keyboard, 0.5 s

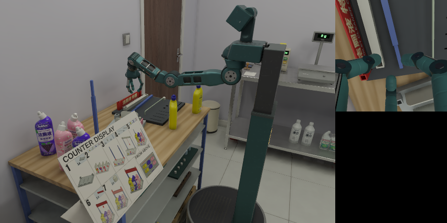R -211 561 1598, 5 100 7, 42 4 -90, 37, tips 0 -27 153, 23 13 152, -23 13 153. Base. Camera 718, 1 41 91, 100 -2 0

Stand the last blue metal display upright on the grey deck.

> d36 f69 w71 i3 e12 j2 x1
